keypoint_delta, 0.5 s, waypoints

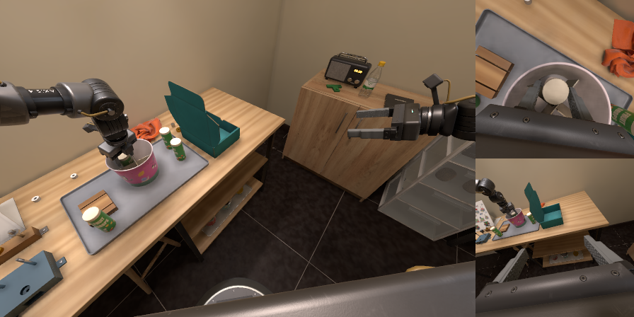R 334 306 398, -74 44 50, 59 8 80, 110. L -440 513 452, -32 94 14, 40 0 91, 52. Base. Camera 617, 0 75 66, 100 0 0

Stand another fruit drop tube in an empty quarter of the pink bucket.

R500500500 L500476496500500501500501501 B500500500
